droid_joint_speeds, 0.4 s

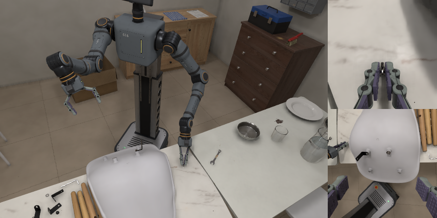R joints 67 -16 59 22 -115 166, 630 27 432, 5 47 -88, 65 -69 -33, 106. L joints -22 41 93 15 -34 -142, 447 470 24, 61 21 -77, 34 -94 0, 9. Torso joints 780. Camera 1198 553 1091, -71 -22 -67, -35 94 6

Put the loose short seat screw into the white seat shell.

[0.00, 0.00, 0.00, 0.00, 0.00, 0.00, 0.00, -0.11, 0.21, 0.21, 0.02, -0.10, 0.22, 0.94, 0.000]
